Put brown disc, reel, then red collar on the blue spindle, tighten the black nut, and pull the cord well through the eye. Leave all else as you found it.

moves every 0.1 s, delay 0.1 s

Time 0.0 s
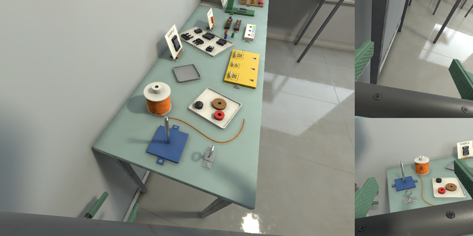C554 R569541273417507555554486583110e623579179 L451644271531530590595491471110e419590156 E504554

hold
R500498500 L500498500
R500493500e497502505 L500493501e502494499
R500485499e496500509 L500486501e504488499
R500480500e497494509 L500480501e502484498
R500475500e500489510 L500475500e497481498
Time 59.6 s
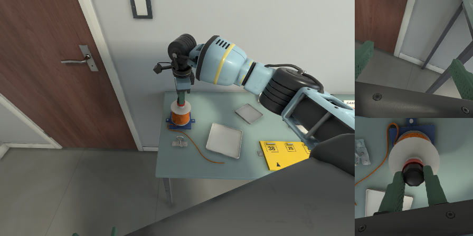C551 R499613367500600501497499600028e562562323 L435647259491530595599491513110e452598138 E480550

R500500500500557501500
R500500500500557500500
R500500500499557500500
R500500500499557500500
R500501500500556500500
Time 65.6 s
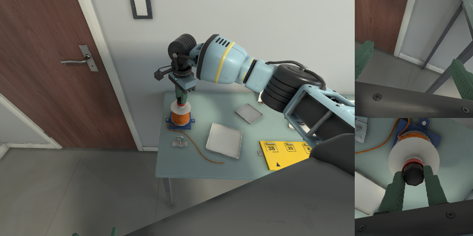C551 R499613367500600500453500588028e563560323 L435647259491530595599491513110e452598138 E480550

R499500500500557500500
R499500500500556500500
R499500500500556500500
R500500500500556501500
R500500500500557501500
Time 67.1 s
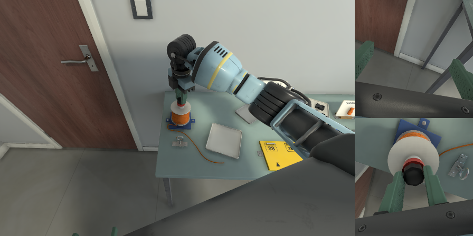C551 R499614368501600500548500412028e558571320 L435647259491530595599491513110e452598138 E480550

R500501500500557500500
R500501500500553500500
R500501499500533500500
R500501499500512500500
hold
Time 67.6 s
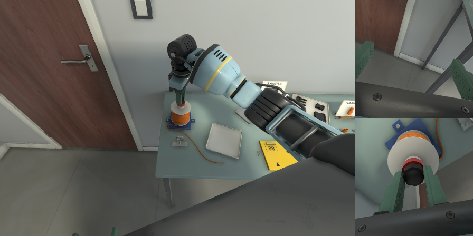C551 R499614368500600500460500409028e556574318 L435647259491530595599491513110e452598138 E480550

hold
R500501500500478500510
R500501500500455500509
R501500500500446500500
R500499500500446500500
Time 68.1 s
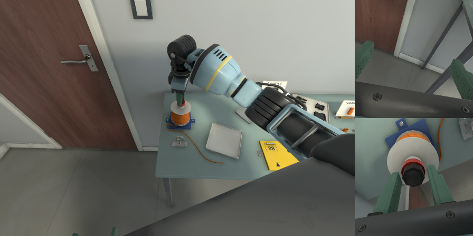C551 R499614367500600500488500401037e557573319 L435647259491530595599491513110e452598138 E480550

R500500500500447500500
R500500500500447500500
R500499500500446500500
R500499500500447501500
R500500501500447501500
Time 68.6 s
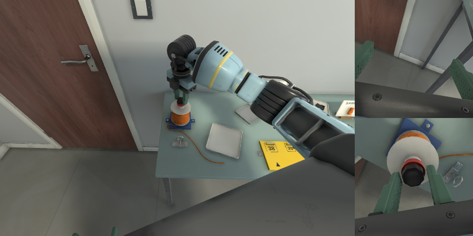C551 R499614367501600500577499436037e559569321 L435647259491530595599491513110e452598138 E480550

R500501500500447500500
R500500500501446500500
R500499500500446500500
R500500500500446500500
R499500500500446501500e501498501
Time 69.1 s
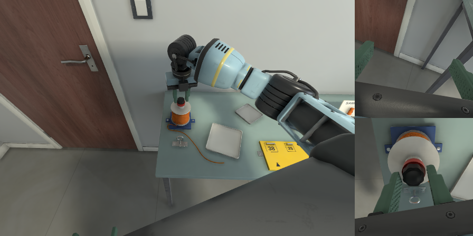C551 R499614367501600500596499529037e561565322 L435647259491530595599491513110e452598138 E480550

R500500500500446500500
R500500500500447500500
R500499501500447500500
R500500500500446500500
R500500500500446501500
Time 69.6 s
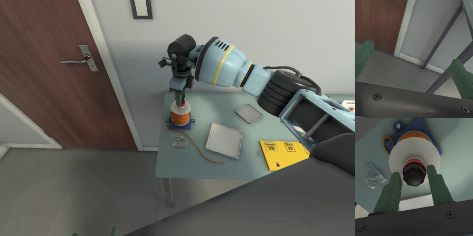C551 R499614368500600500528500596037e562563323 L435647259491530595599491513110e452598138 E480550

R500500500500446501500
R500500500501447500500
R499499500501447500500
R499500500500446500500
R500500500500446500500
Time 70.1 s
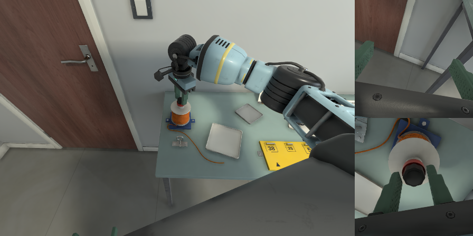C551 R499614367500600501435499576037e563560323 L435647259491530595599491513110e452598138 E480550

R500500500500447500500
R500499500500454500463
R500500500500489500500
R500501500500528500500
R499501500500547500500
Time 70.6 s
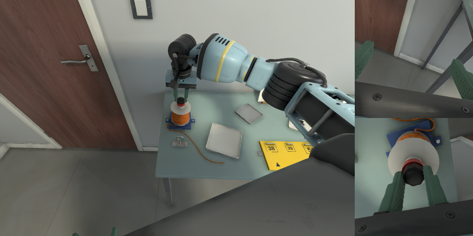C551 R499614368500600500401500512028e563558324 L435647259491530595599491513110e452598138 E480550

R499501500500551500500
R499501500500551500500
R500501500500551500500
R500501500499550500500
R500501500499550500500
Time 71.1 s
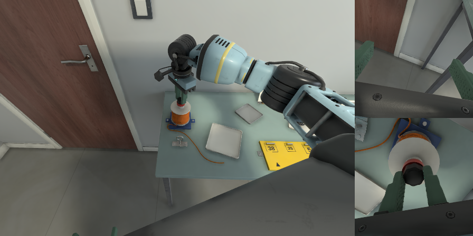C551 R499614368500600501449499586028e563560323 L435647259491530595599491513110e452598138 E480550

R500501500500551500500
R500501500500551500500
R500501500499551500500
R500501500499551500500e497509498
R500501500499551500500
